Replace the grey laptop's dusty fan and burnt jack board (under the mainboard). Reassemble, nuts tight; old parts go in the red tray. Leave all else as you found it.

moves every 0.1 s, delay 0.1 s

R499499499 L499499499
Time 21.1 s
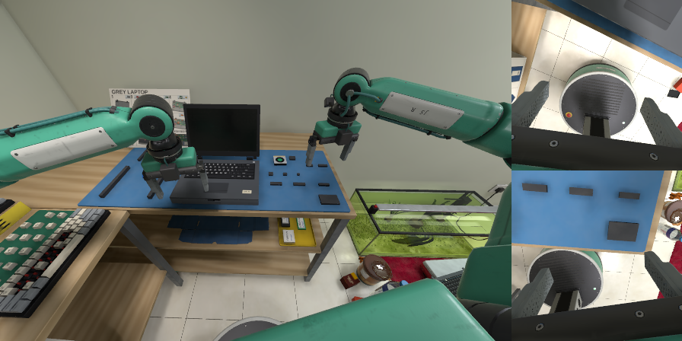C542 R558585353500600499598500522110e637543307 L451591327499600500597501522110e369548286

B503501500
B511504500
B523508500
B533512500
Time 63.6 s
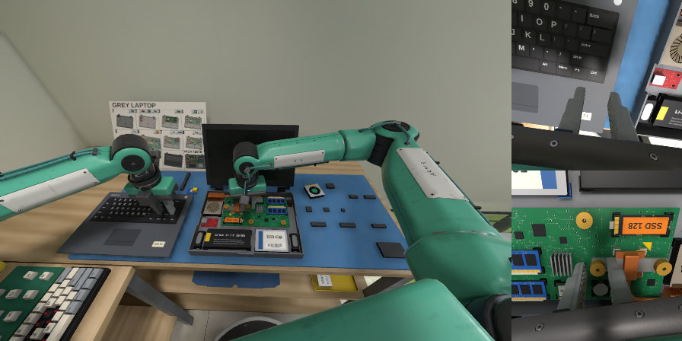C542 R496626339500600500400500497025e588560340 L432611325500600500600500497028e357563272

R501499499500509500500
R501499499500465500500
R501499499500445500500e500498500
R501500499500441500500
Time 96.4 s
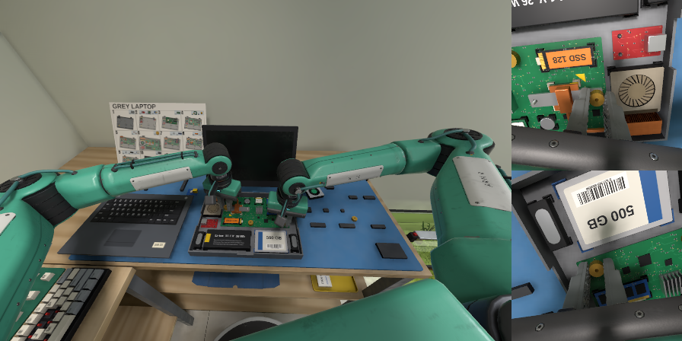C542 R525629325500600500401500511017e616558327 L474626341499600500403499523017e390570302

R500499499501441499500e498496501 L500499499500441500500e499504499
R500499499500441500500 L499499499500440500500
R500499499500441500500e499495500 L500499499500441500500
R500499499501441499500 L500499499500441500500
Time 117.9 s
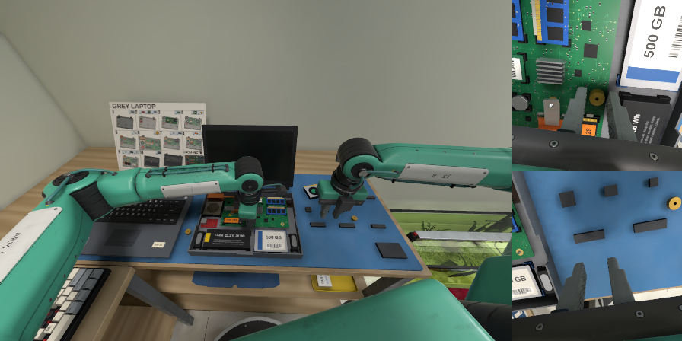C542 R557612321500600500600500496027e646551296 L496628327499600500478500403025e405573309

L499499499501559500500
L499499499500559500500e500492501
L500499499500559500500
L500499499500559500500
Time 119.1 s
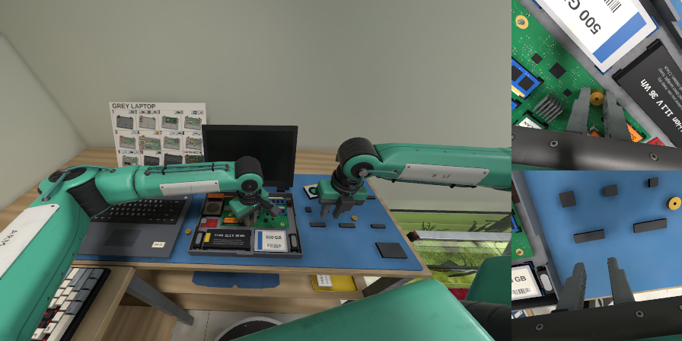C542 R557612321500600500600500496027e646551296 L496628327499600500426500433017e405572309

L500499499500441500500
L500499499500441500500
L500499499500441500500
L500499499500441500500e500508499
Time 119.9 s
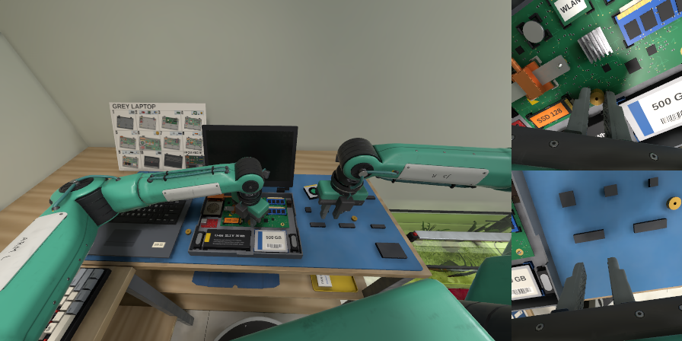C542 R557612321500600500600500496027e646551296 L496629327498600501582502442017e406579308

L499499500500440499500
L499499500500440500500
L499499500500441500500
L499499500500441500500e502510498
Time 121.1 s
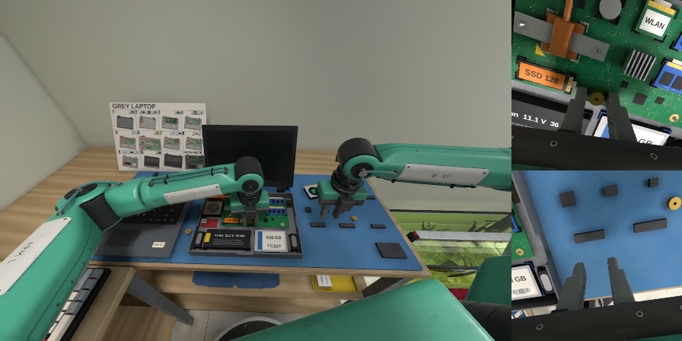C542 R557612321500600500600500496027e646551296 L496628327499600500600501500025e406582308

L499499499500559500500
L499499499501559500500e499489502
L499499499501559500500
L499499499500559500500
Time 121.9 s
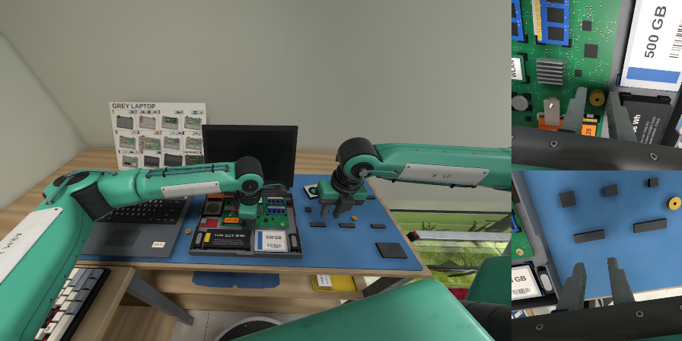C542 R557612321500600500600500496027e646551296 L496628327499600501478500402025e405574309

L499499499500559500500e499491501
L500499499501559500500
L500499499501559500500
L500499499500559500500
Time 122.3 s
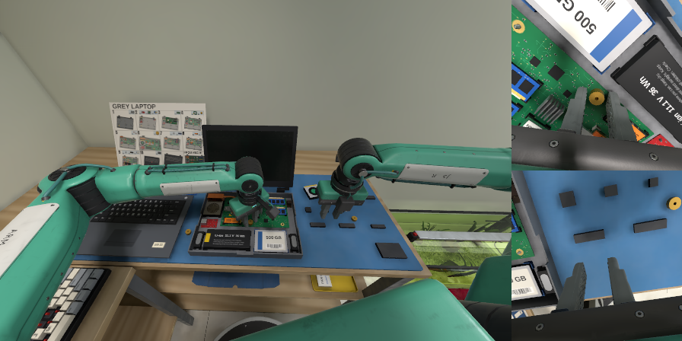C542 R557612321500600500600500496027e646551296 L496629327499600501410499456025e405570310

L499499499500551500475
L499499499500510499500e500498500
L499499499500465499500
L499499499500444500500
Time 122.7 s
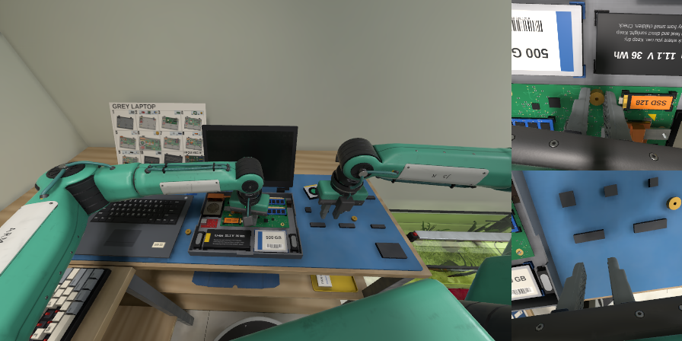C542 R557612321500600500600500496027e646551296 L496628327499600501401499513017e405569310

L499499499500441500500
L500499499500441500500e499507499
L500499499500441500500
L500499499500441500500
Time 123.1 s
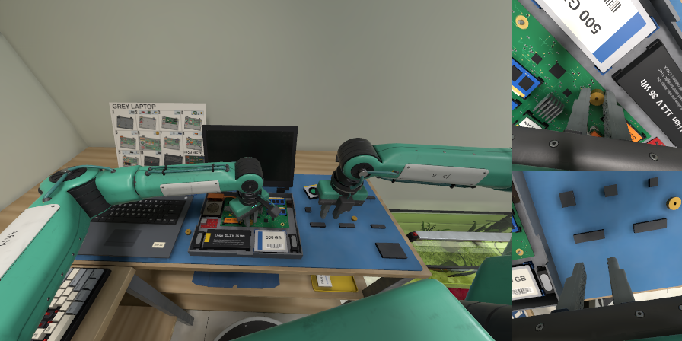C542 R557612321500600500600500496027e646551296 L496629327499600501426500433017e405572309

L500499499500441500500e499508499
L500499499500441500500
L500499499500441500500
L499499499500441499500e501506499
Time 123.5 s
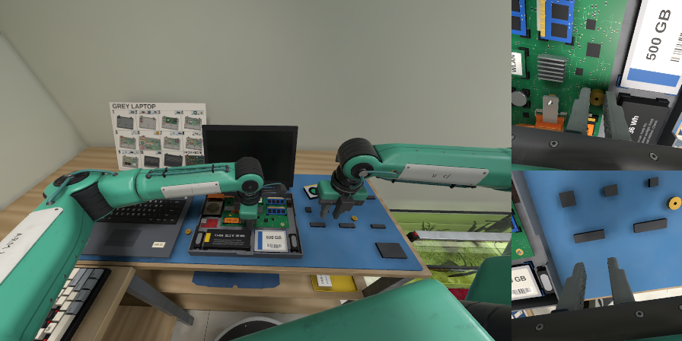C542 R557612321500600500600500496027e646551296 L496628327499600501506501400017e406575309

L499499499500441499500
L499499499500441500500
L499499500500441500500
L499499500500441500500
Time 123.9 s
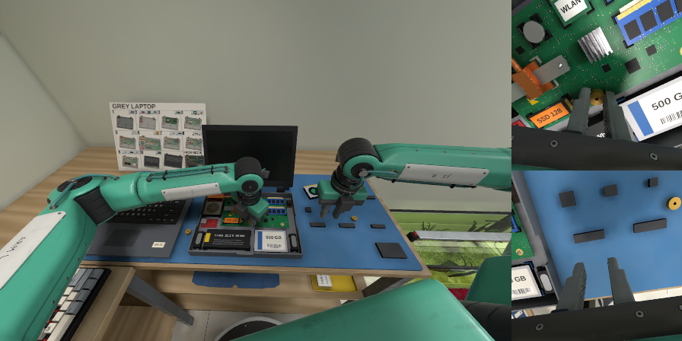C542 R557612321500600500600500496027e646551296 L496628327499600501582501442017e406578309

L499499500500441499500
L499499500500440499500e501510498
L499499500500440500500
L499499500500441500500
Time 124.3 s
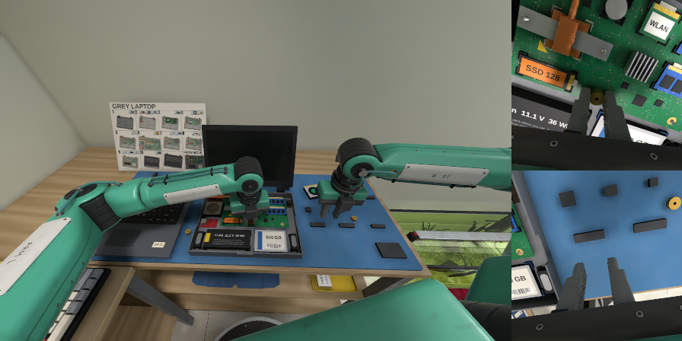C542 R557612321500600500600500496027e646551296 L496628327499600500596501528017e406583308

L499499500500445500500
L499500500500466500500
L499500500500488500500
hold
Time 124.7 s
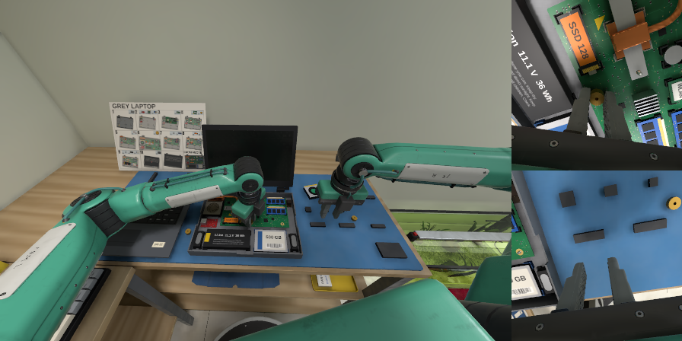C542 R557612321500600500600500496027e646551296 L496628327499600500552500585017e407588307

hold
L499500500501526500510e499491502
L499500500501551500508
L499499499500559500500
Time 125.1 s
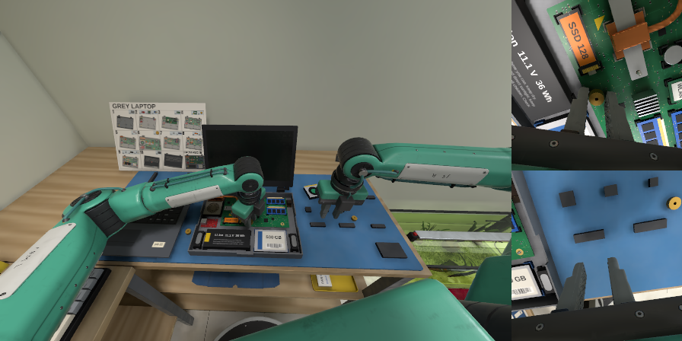C542 R557612321500600500600500496027e646551296 L496628327499600501563500578027e407587307

L500499498500559500500
L500499499501559500500e499486503
L499499498500559500500
L499499498500559500500
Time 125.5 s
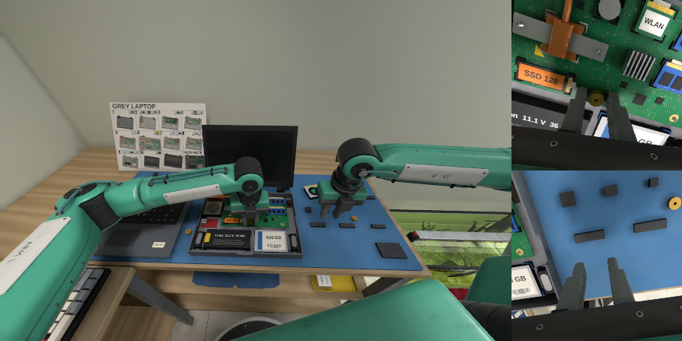C542 R557612321500600500600500496027e646551296 L496629327499600501600501500025e406582308

L499499499500559500500
L499499499500559500500
L500499499501559500500e500489502
L500499499501559500500
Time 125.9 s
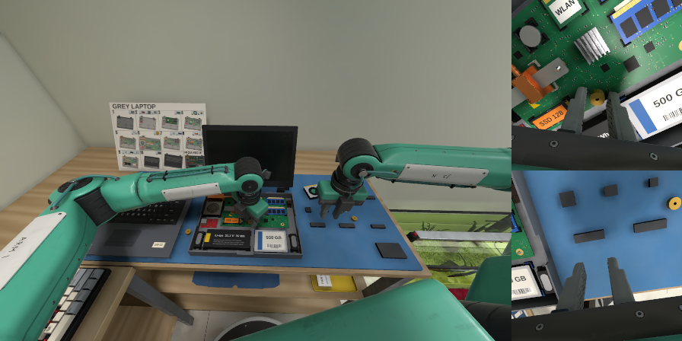C542 R557612321500600500600500496027e646551296 L496629327499600500562501422025e405578309

L499499499500559500500
L499499499500559500500
L499499499500559500500e501490502
L500499499500559500500
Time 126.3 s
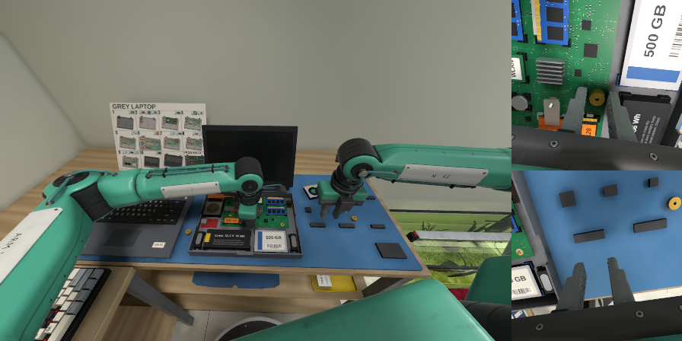C542 R557612321500600500600500496027e646551296 L496629327499600500478500403025e405574309

L500499499501559500500
L499499498501559500500
L499499499500559500500
L499499499500559500500e501492501
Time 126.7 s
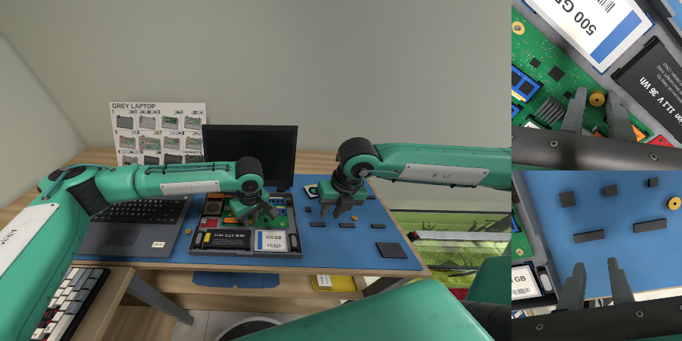C542 R557612321500600500600500496027e646551296 L496628327499600501410499457025e405570310

L500499499500551499475
L500499499500509499500
L499500499500465500500
L499500499500445500500
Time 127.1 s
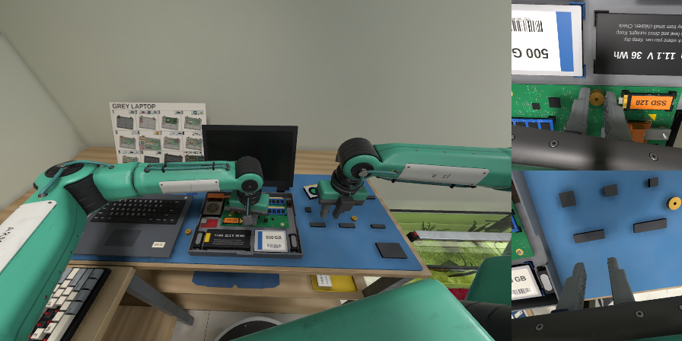C542 R557612321500600500600500496027e646551296 L496628327499600500401499513017e405568310

L499500499500441500500e499505499
L499500499500440500500
L499500499500440500500
L499500499500441500500
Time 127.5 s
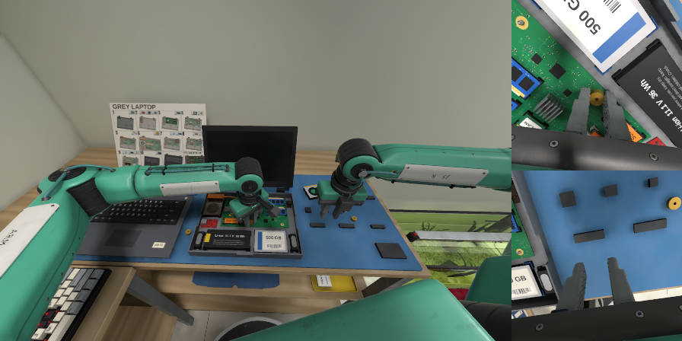C542 R557613321500600500600500496027e646551296 L496629327499600501426500433017e405571310

L499500499500441500500
L499500499500441500500e502506500
L499500499500441500500
L499500499500441500500
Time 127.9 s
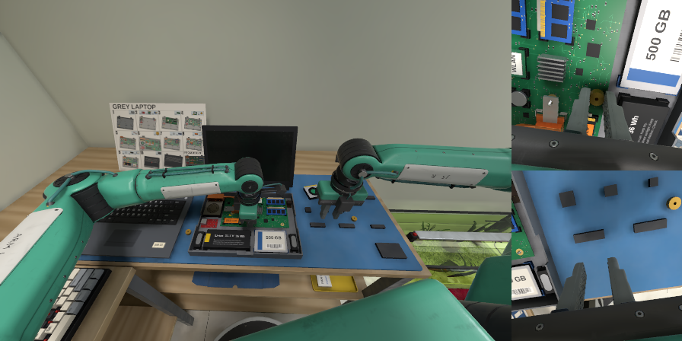C542 R557612321500600500600500496027e646551296 L496628327499600501506501400017e405574309

L499500499500441500500
L499500499500441500500
L499500499500440499500e500509498
L499500499500440499500
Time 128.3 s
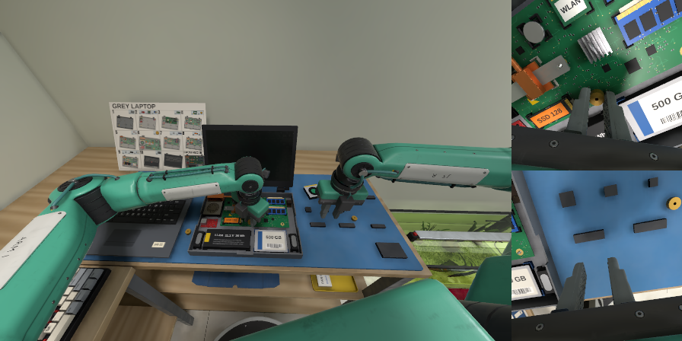C542 R557612321500600500600500496027e646551296 L496628327499600501581502442017e406578309

L499500500499441500500
L499500500499441500500
L499500500500441500500
L499500500501441500500e502510498
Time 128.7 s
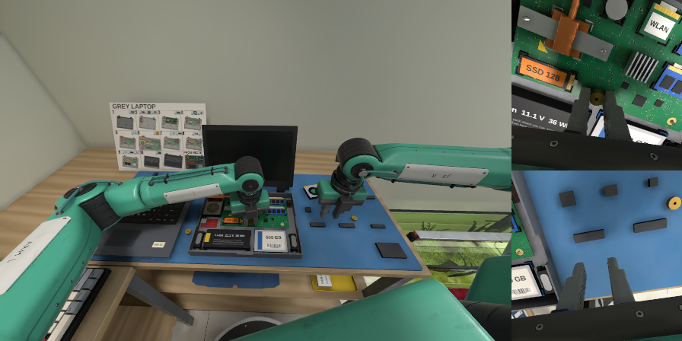C542 R557612321500600500600500496027e646551296 L496628327499600500596501528017e406583308

L499500500501449500510
L499500500501491500508
L500499499500535500500
L500498498500555500500
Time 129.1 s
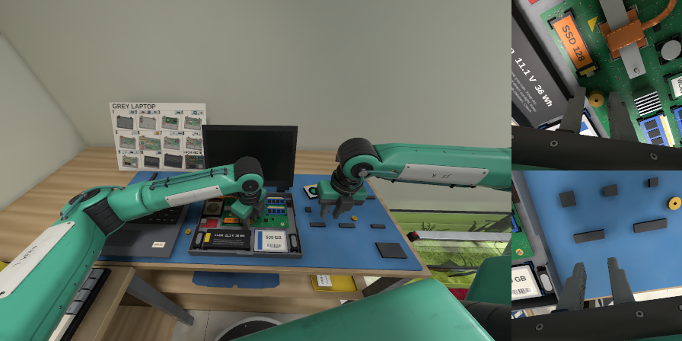C542 R557612321500600500600500496027e646551296 L496629327499600501565500576025e407586307

L500498498500559500500e498486503
L499498499500559500500
L499499499500559500500
L499499499500559499500
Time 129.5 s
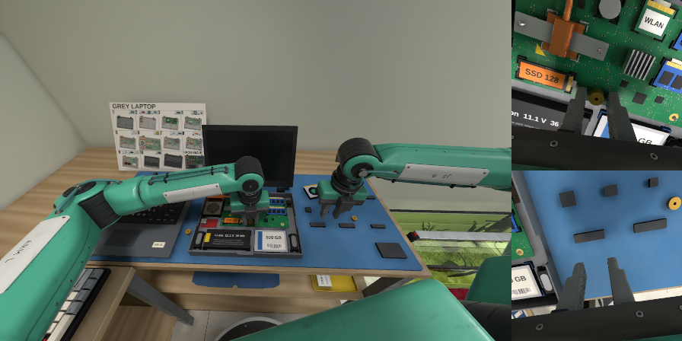C542 R557612321500600500600500496027e646551296 L496628327499600500600501500025e406581308

L499499499500559500500e499489502
L499499499501559500500
L500499499501559500500
L500499499500559500500
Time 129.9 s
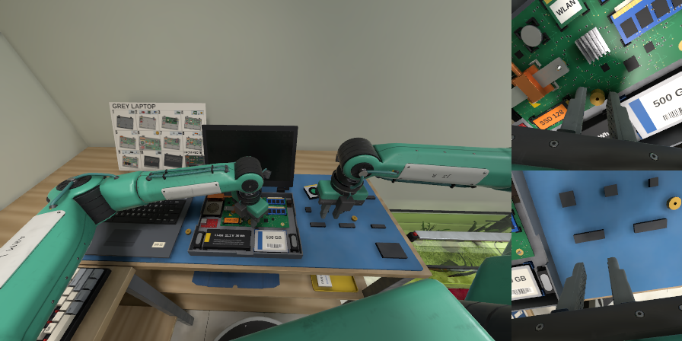C542 R557612321500600500600500496027e646551296 L496628327499600501562501422025e405577309

L500499499500559500500e501490502
L499499499500559500500
L499499499500559500500
L499499499500559500500
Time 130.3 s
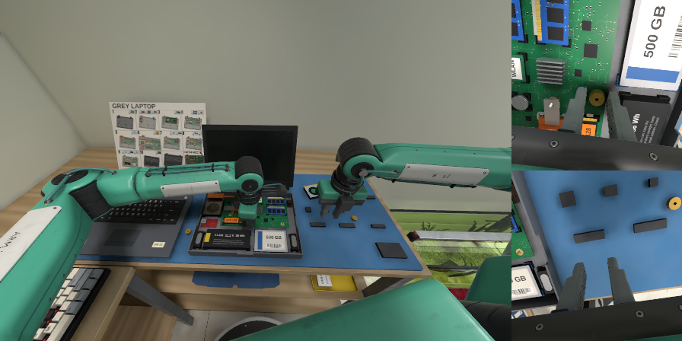C542 R557612321500600500600500496027e646551296 L496628327499600500478500402025e405573309

L500499499501559500500e500492501
L500499499501559500500
L499499499500559500500
L499500499500559500500
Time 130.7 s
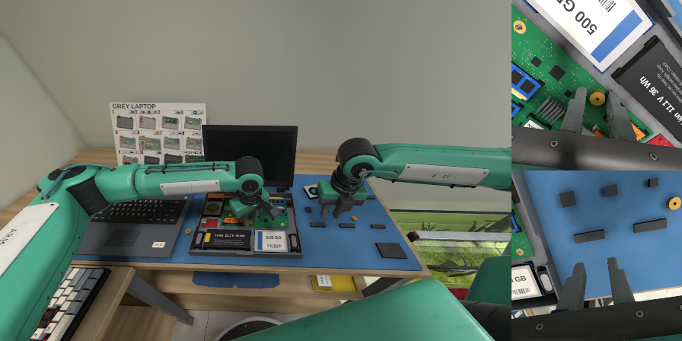C542 R557612321500600500600500496027e646551296 L496628327499600501410499457025e406570310

L499499499500551499475e499494500
L500499499500510499500
L499498499500465500500
L499498499500444500500
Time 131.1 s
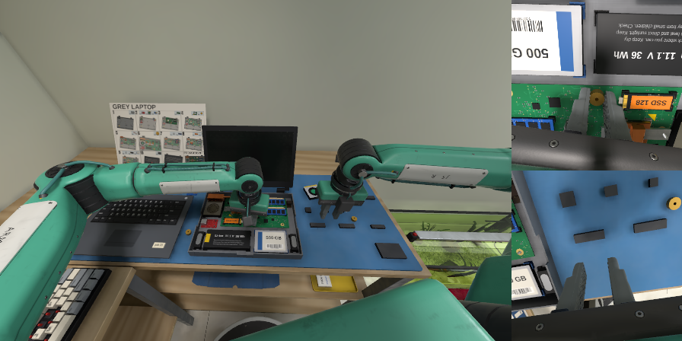C542 R557613321500600500600500496027e646551296 L496629327499600500401499513017e405569310

L499498499500441500500
L499498499500441500500e501504500
L500498499500441500500
L500497499500441500500
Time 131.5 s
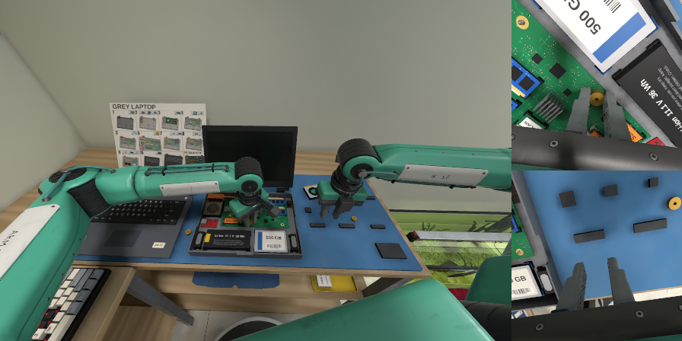C542 R557612321500600500600500496027e646551296 L496629327499600501426500433017e405571309

L500497499500441500500
L500497499500441500500e502504500
L499497499500441500500
L499497499500441500500
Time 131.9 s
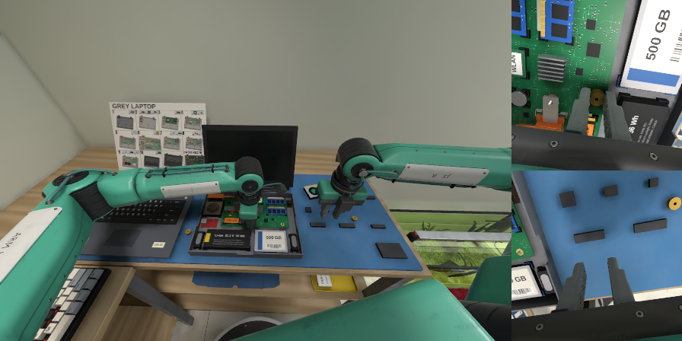C542 R557612321500600500600500496027e646551296 L496628327499600501506501400017e406574309

L499497499500441500500
L499496499500441500500
L499496499500441499500e501507499
L499496499500440499500
